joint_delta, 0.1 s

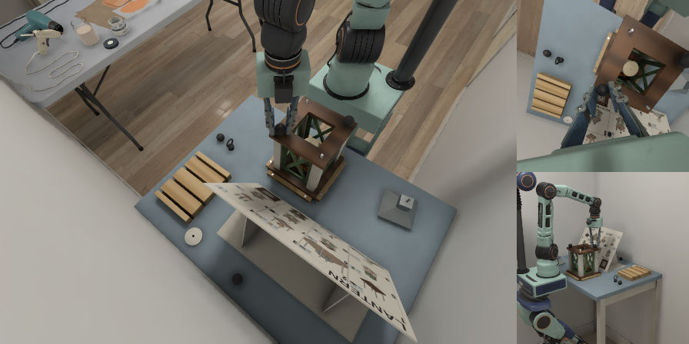R joints -33 -4 -34 115 -2 68 -40, 382 -12 220, 0 0 -100, -64 77 0, 26. Torso joints 283. Base. Camera 692 203 698, -33 -33 -88, -63 78 -6

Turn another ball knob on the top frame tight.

R521500521500500500789474 B500500500
